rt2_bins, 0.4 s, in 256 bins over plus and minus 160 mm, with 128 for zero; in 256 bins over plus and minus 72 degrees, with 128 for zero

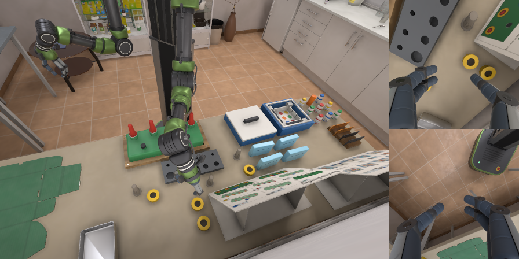R 397 -390 212, 0 0 -100, -37 93 0, 37, tips 0 -28 146, 12 27 147, -12 26 147. L 538 519 123, 0 0 -100, 25 97 0, 62, tips 0 40 146, 12 -40 147, -12 -39 147. Base. Camera 778 655 814, -56 -29 -78, -50 86 4

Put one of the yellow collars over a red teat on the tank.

0 128 128 128 128 128 128 179 128 128 128 128 128 128 128 128 128 134 155 109 128 129 138 128 128 128 128 128 128 128 128 128 128 128 128 128
